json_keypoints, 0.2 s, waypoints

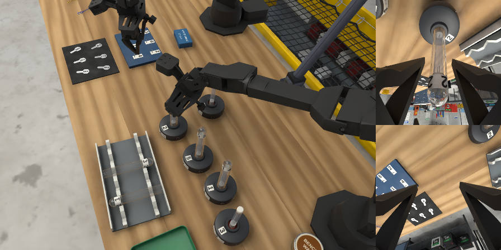R 485 -157 204, -3 1 -100, 39 92 0, 66. L 429 32 119, 32 -36 -88, 75 66 1, 42. Camera 575 558 782, -20 -55 -81, -96 29 4
{"right": {"points": [489.2, -158.9, 323.5, 468.7, -196.8, 203.6, 501.9, -117.5, 203.7]}, "left": {"points": [390.2, 75.0, 224.2, 452.1, 52.7, 119.1, 405.3, 11.9, 118.6]}}

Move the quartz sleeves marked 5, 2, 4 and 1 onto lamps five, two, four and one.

{"right": {"points": [489.2, -158.8, 323.4, 468.7, -196.7, 203.4, 501.9, -117.4, 203.5]}, "left": {"points": [390.5, 74.8, 248.6, 453.0, 51.7, 144.2, 406.2, 11.0, 143.6]}}
